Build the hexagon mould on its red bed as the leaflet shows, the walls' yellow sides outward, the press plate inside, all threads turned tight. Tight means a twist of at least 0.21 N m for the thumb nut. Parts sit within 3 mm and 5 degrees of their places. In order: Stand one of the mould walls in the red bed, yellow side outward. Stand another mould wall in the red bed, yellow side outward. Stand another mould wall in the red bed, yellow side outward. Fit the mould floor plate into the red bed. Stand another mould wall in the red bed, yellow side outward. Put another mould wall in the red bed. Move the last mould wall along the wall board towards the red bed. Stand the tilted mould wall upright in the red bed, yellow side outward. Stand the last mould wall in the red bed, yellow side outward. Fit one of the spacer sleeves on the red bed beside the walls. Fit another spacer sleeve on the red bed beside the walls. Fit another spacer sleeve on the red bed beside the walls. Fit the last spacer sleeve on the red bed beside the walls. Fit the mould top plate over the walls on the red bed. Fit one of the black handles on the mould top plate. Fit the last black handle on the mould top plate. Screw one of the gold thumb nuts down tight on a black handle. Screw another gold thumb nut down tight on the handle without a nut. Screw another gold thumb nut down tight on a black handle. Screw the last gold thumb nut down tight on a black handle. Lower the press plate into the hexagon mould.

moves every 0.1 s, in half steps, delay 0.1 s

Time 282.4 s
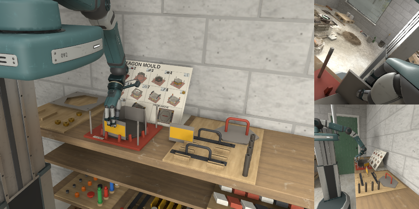C520 R458617506509599488468491406000t520543624i521559626m504558625e448502481

R500496500t501509496i500492497
R502496501t500509497
Rt500508497
R502496501i499493498m500498499
Rt500508497
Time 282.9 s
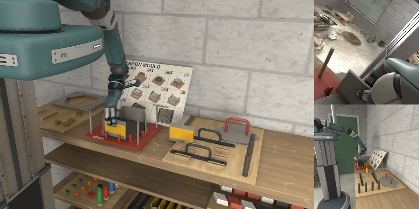C520 R458617506509599488468491406001t520542624i521559626m504557625e448502481

hold
hold
Ri500495499m500502500
hold
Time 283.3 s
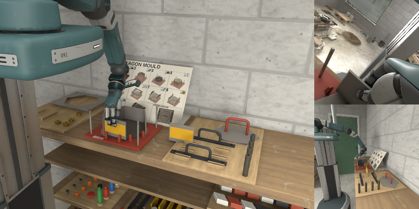C520 R458616506509599488468491406002t519542624i520559626m504558626e448502481

Ri500495498m500502500
Rm501502500
Rm500502500
hold
hold
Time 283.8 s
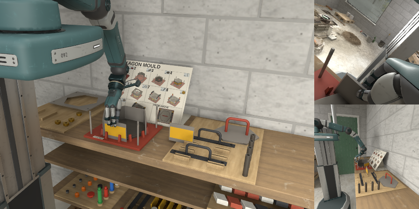C520 R458616506509599488468491406003t519543623i520560626m504562626e448502481

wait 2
R498502499
R498506499
R498510499
R498512499
R500510497
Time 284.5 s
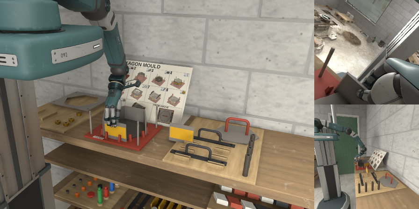C520 R458617506509599488468491406003t520543623i520560626m504562626e448504481

R501506498
hold
hold
Rt496495501i501498499m500494499
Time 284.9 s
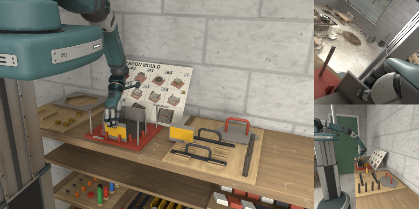C520 R458618506509599488468491406003t520543623i520560626m504562626e448504481

hold
Rt496496501m500494500
Ri499500500m500495500
Rt500503499i500499500m500501500
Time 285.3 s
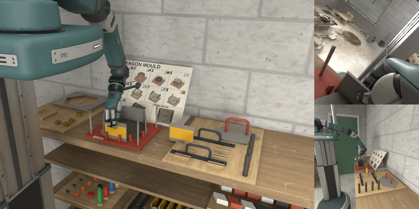C520 R458618506509599488468491406004t516538625i521559625m504556626e448505481

Rt501508497i500496499m500500499
Rt501510496i500495498
R497500500t501508497m500498498
R493498502i499495498m500497498
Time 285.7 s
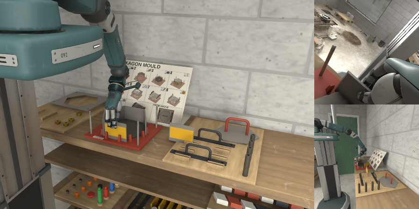C520 R458619506509599488468491406002t516541623i521558625m504557625e448505481

R492498501
R493498502500500497500t501507498
R493498502
R493498502
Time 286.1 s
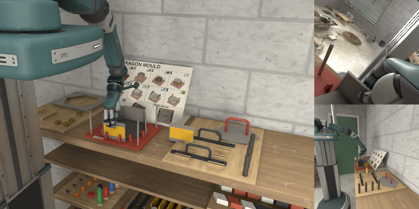C520 R457619507510599488468492406002t516540624i521558625m504557625e447505481

hold
hold
R500498500
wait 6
R500502500t501503499i500497499m500499500
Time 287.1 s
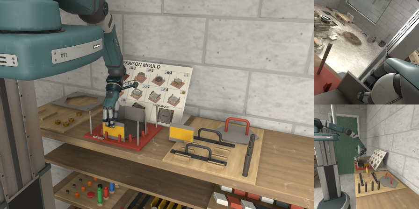C520 R456619507510599488468492405002t516540624i521558625m504557625e446505481

Rt500499500i500499500m500499500
Rt500498500i500502500m500502500
Rt500496500i500505500m500505500
Rt500492500i500507500m500507500
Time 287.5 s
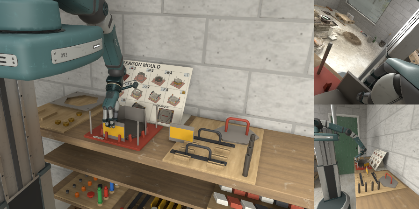C520 R456619507510599488468492405006t516538624i521560625m503559625e446506481

Rt499492500i500506500
Ri500501500
hold
Rt500498500m501500500
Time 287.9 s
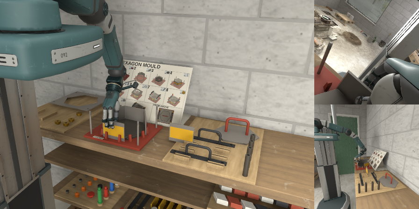C520 R456619507510599488468492405019t515530624i521564625m504564625e446506481

hold
R498490499t500499501
R498476499
R500458500
R500446500
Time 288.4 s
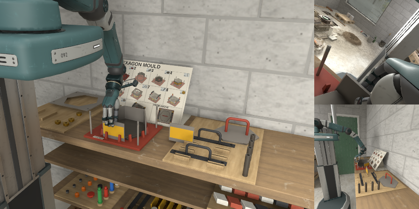C520 R456614507510599488469492405020t515529625i521564625m504564625e446500482

R500436500
R500428500
R500432500
R501446498
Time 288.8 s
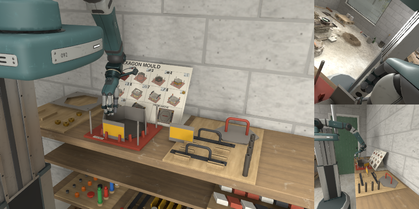C520 R456601507510599488469492405020t515529625i521564625m504564625e446486482

R501468498
R500486500
hold
hold
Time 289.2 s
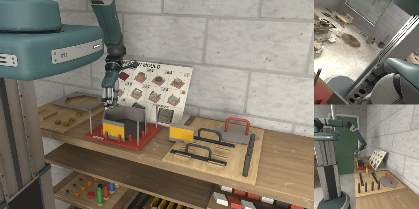C520 R456597507510599488468492405020t515529625i521564625m504564625e446482482

hold
Rt504502500i501505501m500501501
Rt528514496i502523502m499513504
Rt546532484i504551493m499546503
Rt545549468i504562481m500573488
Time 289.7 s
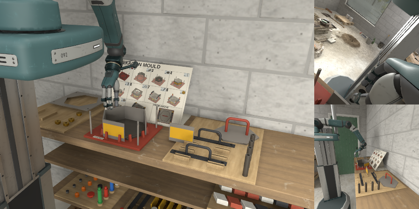C520 R456597507510599488468492405028t543542621i523589626m504582630e446482482

Rt520556458i504553472m501568476
Rt494547462i502529479m501543474
Rt488525480i501512488m500517485
Rt493508494i500501499m500505495
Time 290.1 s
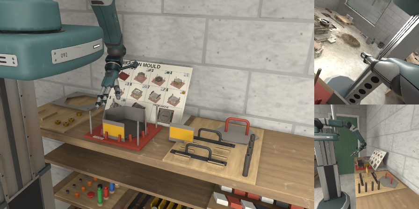C520 R456597507510599488468492405030t561601576i526641600m504651605e446482482

Rt500500501i499484510m500491507
Rt503497502i497459514m500466516
Rt501497503i497449505m500445511
Rt499498503i498460495m501449500
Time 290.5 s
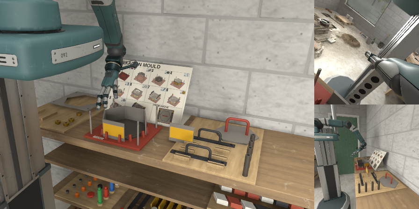C520 R456597507510599488468492405000t562599577i524601613m504617620e446482482

Rt502498501i499481494
Rt503498500i500492496m500489496
Rt503497501i500497498m500494496
Rt502498501
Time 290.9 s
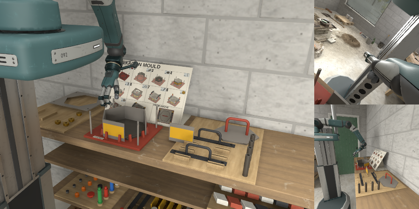C520 R456597507510599488468492405000t563597579i523581605m505586613e446482482

R503500500501502498500i500493495m500491493
R508500499502510494500t499500500i500493495m500491494
R517500498504518485500t498501500i500492495m500491495
R525500497506528479500t496502499i500493496m500492496
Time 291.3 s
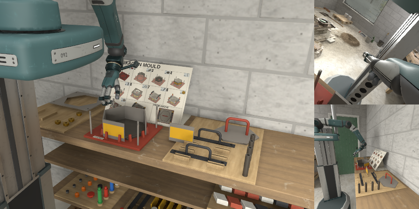C520 R458597507514598488462495408000t563596580i523573600m505576606e447482482

R532500494505536474500t496502499i500492495m500491495
R536500495506542472500t502499500i500498500m500498500
R538500496507544470500
R538500496507544470500t504498501
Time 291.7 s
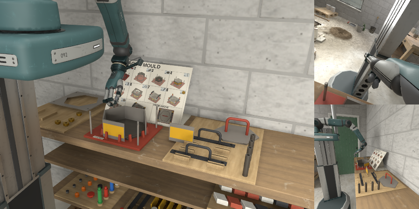C520 R466597506530594486438508422000t562597579i523568598m505570604e452479481

R538500496506546472500
R540502497506548472500
R541502499505548474500
R541500499507548475500
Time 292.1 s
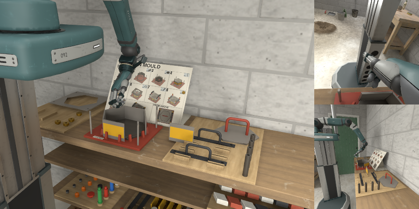C520 R474597505542588478419525447000t564596580i523569599m505571604e457478479

R532500497504538481500
R517500498503520490500
hold
hold
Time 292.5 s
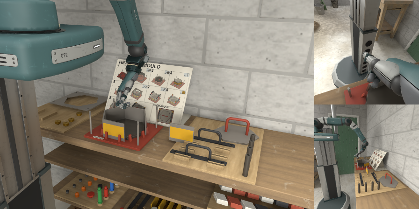C520 R479597505546584472414534462000t564596580i523569599m505571604e460478478

hold
hold
Rt506493503
Rt502491505
Rt505489505
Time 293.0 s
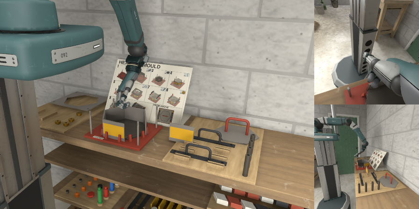C520 R479597505546584472414534462000t567593581i523569599m505571604e460477478

Rt523471507
Rt526467506
Rt523466505
Rt513469503
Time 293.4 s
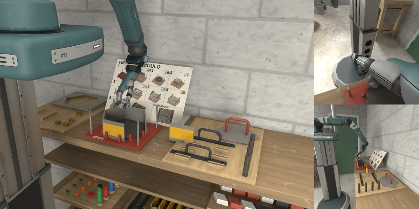C520 R479597505546584472414534462000t589563590i523569599m505571604e460477478

Rt506472504
Rt499475507
Rt496472507
Rt494472506
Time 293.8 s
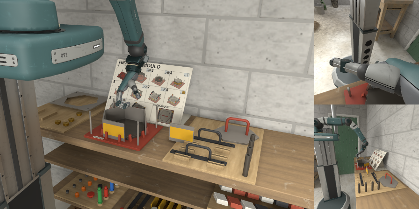C520 R479597505546584472414534462026t596529596i523569599m505571604e460477478

Rt492473504
R503500500501502498500t489475504
R516500499502520491500t487482505
R531500499503538482500t487489506
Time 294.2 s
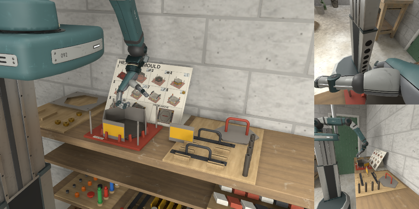C520 R479597505546584472414535463059t585496603i523569599m505571604e461477478

R542500497505550476500t484494508
R547500498507552478500t481496509
R546500499507552478500t481497508
R544502498506552479500t481498507
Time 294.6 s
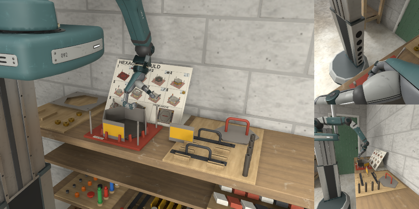C520 R488597504546578458413549495068t564487613i523569599m505571604e467477476

R544502498506554479500t481499506
R547500498504554481500t481500505
R547500498506554482500t481501504
R547500498506554482500t481501503
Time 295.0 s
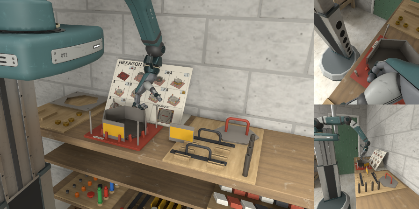C520 R497597503538574444426560529069t540486621i523569599m505571604e473477473

R547500498506556482500t481501502
R550500497508556483500t484502501
R549500495508556483500t490501500
R549498495506556485500
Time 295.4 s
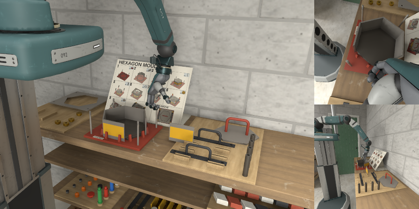C520 R506597502523573435451566557068t518488623i523569599m505571604e479477469

R549498495508556486500t499500500
R548500496508558486500
R551500496508558486500
R550500493510558487500
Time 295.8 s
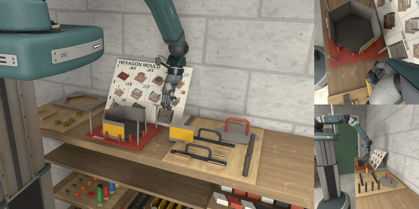C520 R516597501503575433485566573068t515488623i523569599m505571604e485477465

R548506493508554489500
R542518494507550490500
R531534496508538493500
R520544497506524495500
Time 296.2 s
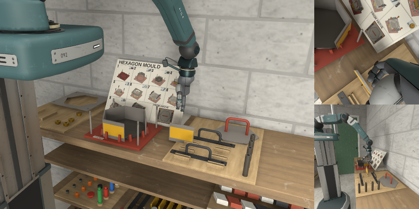C520 R524599500484578440518562576067t515488623i523569599m505571604e489479461

R510544497502512497500
R504536498
R500520500
R500508500
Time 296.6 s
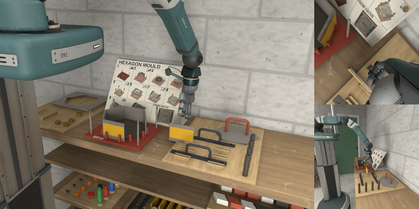C520 R526608500480580443526561575067t515488623i523569599m505571604e491486461

hold
hold
Rt500511501
Rt499519502
Rt499533502
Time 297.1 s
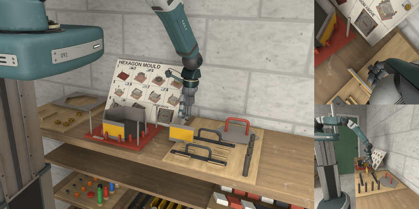C520 R526608500481580443525560576057t515498625i523569599m505571604e491486461

Rt499534500
Rt500528499
Rt501518499
hold
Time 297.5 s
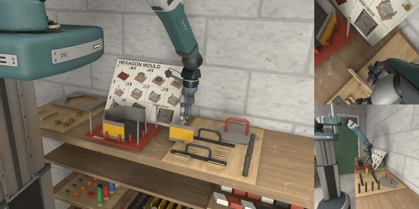C520 R526608500481580443525560576022t514533625i523569599m505571604e491486461

hold
hold
R498510499
R500522497
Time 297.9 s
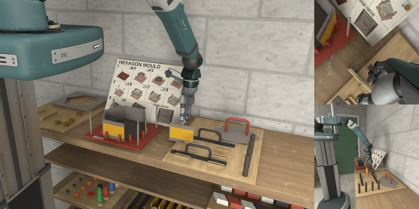C520 R526609500481580443525560576019t515537625i523569599m505571604e491486461

R500534497
R500540497
R498540499
R498536499
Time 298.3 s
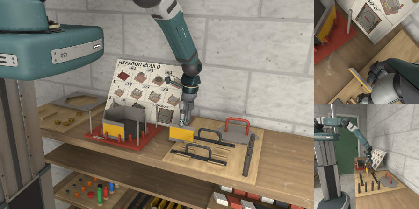C520 R526616500481580443525561575018t515537625i523569599m505571604e491494461

R500528497
R499518494
R501508496
hold
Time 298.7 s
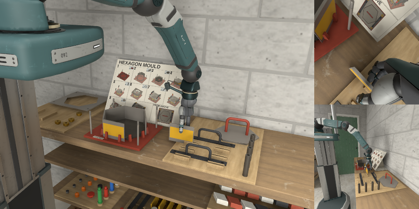C520 R526620499481580443525560576018t515537625i523569599m505571604e491497461

R498500499
hold
Rt502512496
Rt503518493
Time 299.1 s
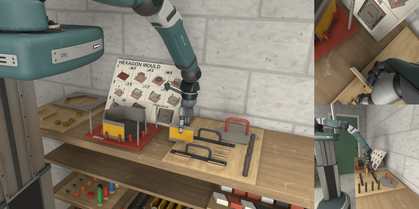C520 R526620499481580443525560576016t516539624i523569599m505571604e490497461

Rt503518492
Rt504517491
Rt504516490
Rt504515489
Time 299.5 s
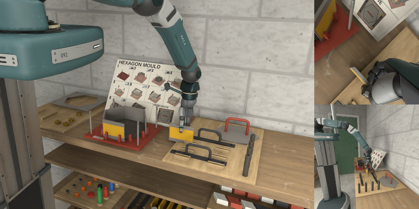C520 R526620499481580443525560576000t519557616i523569599m505572604e491497461

Rt503515489
hold
hold
hold
R500488500
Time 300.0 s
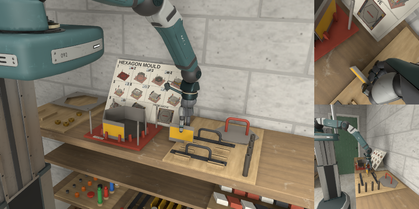C520 R526620499481580443525560576000t519559615i523571598m505573604e491497461

R500476500
R500460500
R500448500
R500430500
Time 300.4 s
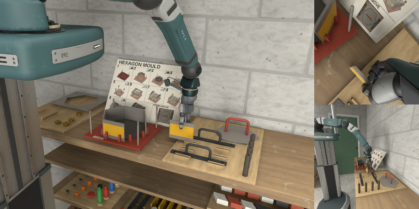C520 R526614499481580443525560576000t519559615i523571598m505574604e491490461

R502420501
R502422501
R500432500
R500448500
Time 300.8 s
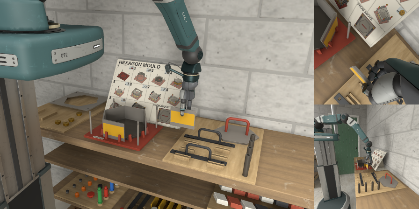C520 R526599499481580443525560576000t519559615i523571598m505574604e490476460

R500464500
R500480500
hold
hold
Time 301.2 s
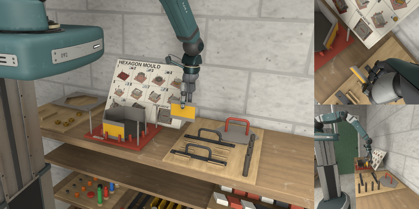C520 R526594499481580443525560576000t519559615i523571598m505574604e490473460

hold
R497484500500498500500
R490470500500494500500
R476464502501484498500
R462472504501474498500
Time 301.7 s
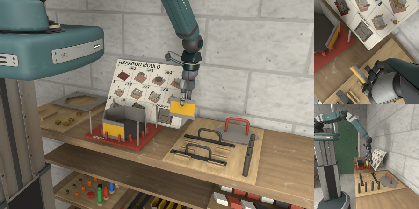C520 R524590499484580442521560577000t519559615i523571599m505574604e488468460

R451482505500466500500
R445492506500462500500
R442496507500462500500
R444496505500462500500
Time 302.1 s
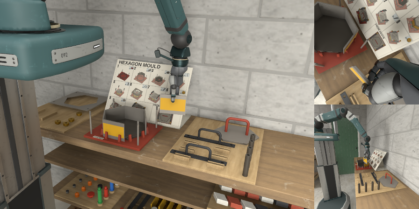C520 R514588500499580440502560580000t519559615i523571598m505574605e482462462

R442498504500462500500
R442498504500460500500
R442498504500460500500
R444496505500462500500
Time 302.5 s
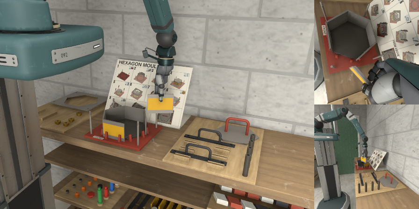C520 R503588501516580442479560577000t519559615i523571599m505574605e476458465

R443498502500462500500
R443498502500462500500
R445498503500462500500
R445502503500462500500
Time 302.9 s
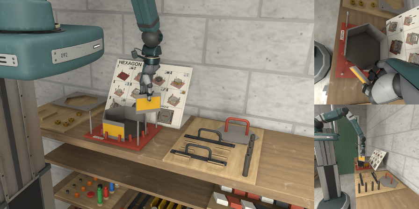C520 R492588502531580449459560569000t519559615i523571599m505574605e469455468

R452516501500468500500
R463526502500476500500
R479532501499486502500
R492530501
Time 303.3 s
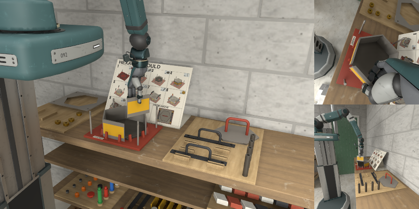C520 R485593503540580455447560560000t519559615i523571598m505574605e464457471

R498518499500498500500
hold
hold
hold
